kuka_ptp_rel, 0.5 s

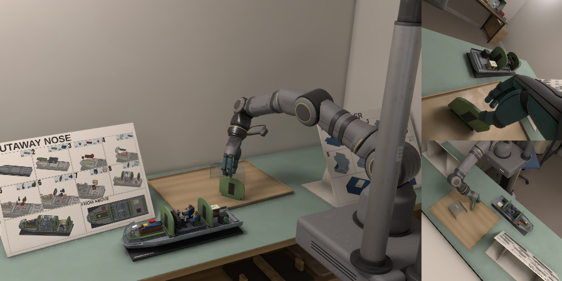R joints -15 63 -12 48 44 88 -123, 533 182 97, 0 0 -100, -54 84 0, 17, tips 13 25 105, 18 54 105, 4 54 105. Torso joints 577. Base. Camera -670 864 710, 84 -42 -34, -44 -90 2

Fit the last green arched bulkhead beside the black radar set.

PTP_REL {A1 0.30, A2 1.42, A3 0.15, A4 -0.57, A5 -0.11, A6 -0.64, A7 -0.72}
GRIP(16.6)
